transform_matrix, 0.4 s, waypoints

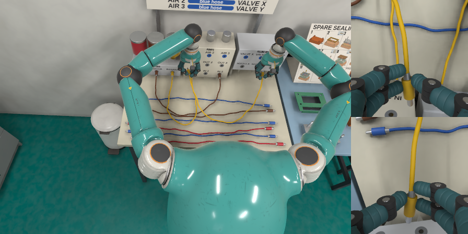R 559 -242 132, 3 -1 -100, 12 99 0, 7, tips 0 -11 143, 12 12 145, -12 13 146. L 559 117 136, 3 -1 -100, -5 100 -1, 6, tips 0 10 143, 12 -12 146, -12 -14 146. Base. Camera -169 184 951, 51 -1 -86, 2 -100 2
right matrix: -0.992 0.122 0.031 0.559 0.122 0.992 -0.005 -0.242 -0.032 -0.001 -0.999 0.132; gripper: 0.007; thumb: 0.000 -0.011 0.143; index: 0.012 0.012 0.145; middle: -0.012 0.013 0.146
left matrix: -0.999 -0.047 0.028 0.559 -0.047 0.999 -0.007 0.117 -0.028 -0.009 -1.000 0.136; gripper: 0.006; thumb: 0.000 0.010 0.143; index: 0.012 -0.012 0.146; middle: -0.012 -0.014 0.146
base: 0.000 0.000 0.000

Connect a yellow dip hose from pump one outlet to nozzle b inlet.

right matrix: -0.996 -0.080 0.036 0.595 -0.080 0.997 0.003 -0.240 -0.037 0.000 -0.999 0.106; gripper: 0.000; thumb: 0.000 0.003 0.136; index: 0.012 0.000 0.140; middle: -0.012 -0.001 0.140
left matrix: -0.990 0.134 0.038 0.596 0.134 0.991 -0.017 0.095 -0.040 -0.012 -0.999 0.106; gripper: 0.000; thumb: 0.000 -0.006 0.136; index: 0.012 0.003 0.140; middle: -0.012 0.003 0.140
